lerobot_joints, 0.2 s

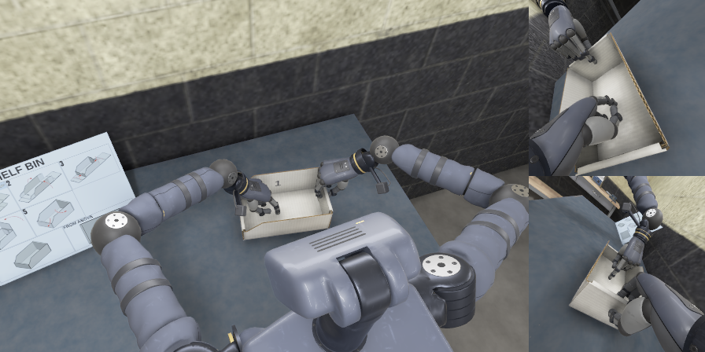R joints 58 67 -69 105 112 -50 -53, 479 -219 68, 7 17 -98, 27 95 18, 1, tips 16 36 121, 16 57 124, 7 46 61, -11 43 56, -22 42 51. L joints 87 18 -107 81 108 -46 -37, 517 -25 19, 1 13 -99, 2 99 13, 0, tips 33 -78 94, 28 -111 121, 5 -40 64, -10 -38 59, -22 -38 54. Torso joints 643. Camera -96 170 1069, 56 -20 -80, -34 -94 0
{"right_j1.pos": 58.2, "right_j2.pos": 67.3, "right_j3.pos": -69.2, "right_j4.pos": 105.2, "right_j5.pos": 111.6, "right_j6.pos": -49.5, "right_j7.pos": -52.8, "right_grip.pos": 1, "right_thumb_x.pos": 16.0, "right_thumb_y.pos": 35.8, "right_thumb_z.pos": 121.4, "right_index_x.pos": 16.4, "right_index_y.pos": 57.4, "right_index_z.pos": 124.0, "right_middle_x.pos": 6.7, "right_middle_y.pos": 46.1, "right_middle_z.pos": 60.7, "right_ring_x.pos": -10.6, "right_ring_y.pos": 43.0, "right_ring_z.pos": 56.0, "right_little_x.pos": -22.2, "right_little_y.pos": 42.0, "right_little_z.pos": 51.1, "left_j1.pos": 87.3, "left_j2.pos": 17.6, "left_j3.pos": -107.5, "left_j4.pos": 81.3, "left_j5.pos": 107.9, "left_j6.pos": -46.2, "left_j7.pos": -36.6, "left_grip.pos": 0, "left_thumb_x.pos": 32.9, "left_thumb_y.pos": -77.9, "left_thumb_z.pos": 94.4, "left_index_x.pos": 27.8, "left_index_y.pos": -111.2, "left_index_z.pos": 120.9, "left_middle_x.pos": 5.3, "left_middle_y.pos": -40.3, "left_middle_z.pos": 64.3, "left_ring_x.pos": -9.7, "left_ring_y.pos": -37.8, "left_ring_z.pos": 58.7, "left_little_x.pos": -22.2, "left_little_y.pos": -37.8, "left_little_z.pos": 54.4, "t1.pos": 642.7}

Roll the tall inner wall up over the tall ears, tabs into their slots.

{"right_j1.pos": 57.9, "right_j2.pos": 66.2, "right_j3.pos": -70.5, "right_j4.pos": 104.0, "right_j5.pos": 110.1, "right_j6.pos": -50.2, "right_j7.pos": -52.2, "right_grip.pos": 9, "right_thumb_x.pos": 15.5, "right_thumb_y.pos": 27.2, "right_thumb_z.pos": 122.4, "right_index_x.pos": 15.9, "right_index_y.pos": 64.9, "right_index_z.pos": 124.5, "right_middle_x.pos": 6.7, "right_middle_y.pos": 44.7, "right_middle_z.pos": 64.1, "right_ring_x.pos": -10.7, "right_ring_y.pos": 42.1, "right_ring_z.pos": 57.4, "right_little_x.pos": -21.5, "right_little_y.pos": 41.0, "right_little_z.pos": 52.1, "left_j1.pos": 87.4, "left_j2.pos": 15.5, "left_j3.pos": -109.4, "left_j4.pos": 79.6, "left_j5.pos": 106.7, "left_j6.pos": -47.8, "left_j7.pos": -35.7, "left_grip.pos": 0, "left_thumb_x.pos": 32.8, "left_thumb_y.pos": -77.9, "left_thumb_z.pos": 94.4, "left_index_x.pos": 28.8, "left_index_y.pos": -97.1, "left_index_z.pos": 124.9, "left_middle_x.pos": 5.2, "left_middle_y.pos": -40.3, "left_middle_z.pos": 64.2, "left_ring_x.pos": -9.7, "left_ring_y.pos": -37.9, "left_ring_z.pos": 58.6, "left_little_x.pos": -22.0, "left_little_y.pos": -37.8, "left_little_z.pos": 54.3, "t1.pos": 640.4}
